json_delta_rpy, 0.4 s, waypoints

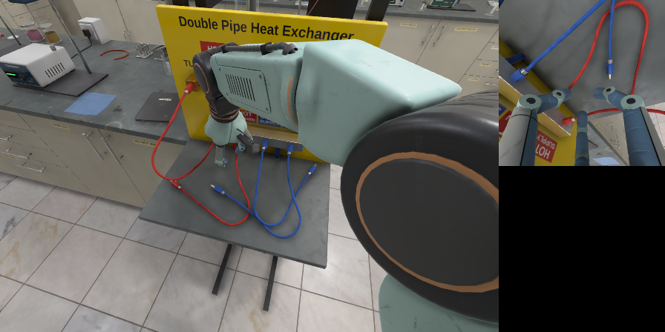R 445 388 1039, 19 9 -98, -46 89 -1, 39, tips 0 -27 147, 24 14 147, -24 14 146. Base. Head 14 49. Camera 51 229 1459, 64 16 -75, 25 -97 0

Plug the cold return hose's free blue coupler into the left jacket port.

{"arm": {"position": {"x": -44.6, "y": 7.3, "z": -11.7}, "rotation": {"roll": -1.1, "pitch": 1.2, "yaw": 34.6}, "grip": 0.27, "thumb": {"thumb_x": 0.0, "thumb_y": 0.1, "thumb_z": 0.1}, "index": {"index_x": -0.6, "index_y": 0.0, "index_z": 0.0}, "middle": {"middle_x": 0.0, "middle_y": -0.1, "middle_z": -0.1}}, "base": {"forward": 0.1, "left": 0.0, "turn_left": 0.0}}
